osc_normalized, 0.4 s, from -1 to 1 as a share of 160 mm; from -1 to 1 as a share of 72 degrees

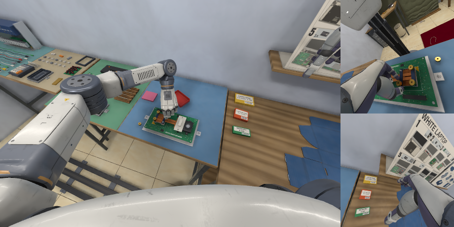R 411 -450 366, 0 0 -100, 62 -79 0, 96, tips 15 -12 123, 21 106 124, 4 106 125, -13 107 122, -28 104 102. L 496 -18 58, 0 -1 -100, 100 0 0, 11, tips 15 -28 125, 15 -65 126, 7 -43 74, -10 -41 66, -22 -39 60. Base. Head -5 54. Camera 123 -6 574, 59 -5 -81, -9 -100 0

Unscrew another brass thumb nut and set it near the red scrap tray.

[0.000, 0.000, 0.000, 0.000, 0.000, 0.000, -1.00, 0.000, 0.000, 0.000, 0.000, 0.000, 0.000, 0.000, 0.000, 0.000, 0.000, 0.000, 0.000, 0.000, 0.000, 0.000, 0.003, -0.001, 0.006, 0.003, 0.002, -0.633, 0.93, -0.001, -0.036, 0.005, 0.002, 0.031, 0.001, 0.000, 0.000, 0.000, 0.000, 0.000, 0.000, 0.000, 0.000, 0.000, 0.000, 0.000, 0.000, 0.000, 0.000]
